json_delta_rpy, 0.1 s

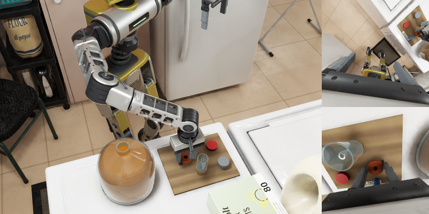R 535 -250 41, 0 0 -100, -50 -87 0, 48. L 395 83 393, 0 0 -100, 0 -100 0, 110. Camera 903 -835 1085, -42 51 -75, 78 63 -1

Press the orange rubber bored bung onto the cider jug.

{"right": {"grip": 0.30}}
